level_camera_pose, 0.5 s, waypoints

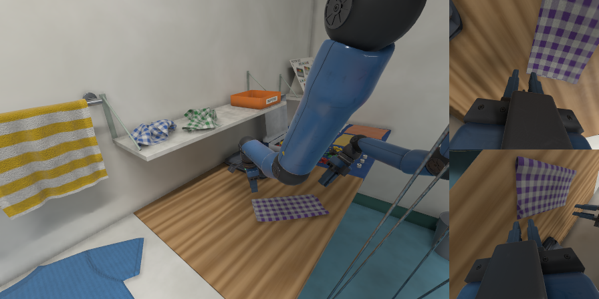R 412 553 807, -61 79 -8, -75 -61 -26, 18. L 97 560 810, 11 99 8, 8 7 -99, 24. Base. Camera 1408, -3 41 91, 100 6 0
R603638452439579492425439474018 L524640453511599508508507401024 B500500500

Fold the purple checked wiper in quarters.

R603637452439579492426439470021 L525639452511599507508506401024
